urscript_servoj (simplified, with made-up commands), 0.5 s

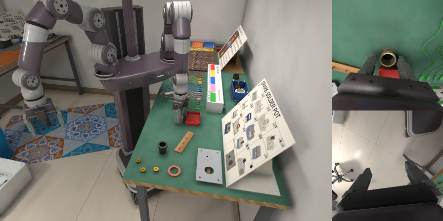R joints 60 13 38 96 0 33 -60, 239 -500 939, 0 0 -100, 0 100 0, 94. L joints -22 20 48 105 -1 6 63, 321 86 831, 0 0 -100, -65 76 0, 58. Torso joints 722. Base. Camera 1022 -396 1482, -70 40 -58, 50 87 0
right: servoj([1.0500, 0.2269, 0.6686, 1.6708, -0.0012, 0.5764, -1.0492])
right: rq_move(0)
left: servoj([-0.3763, 0.3550, 0.8369, 1.8400, -0.0247, 0.1111, 1.1077])
left: rq_move(98)
set_torso([0.722])
set_base([0.000, 0.000, 0.0000])

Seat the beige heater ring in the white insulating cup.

left: servoj([-0.3698, 0.3567, 0.8325, 1.8445, 0.0345, 0.1084, 1.0418])
left: rq_move(114)
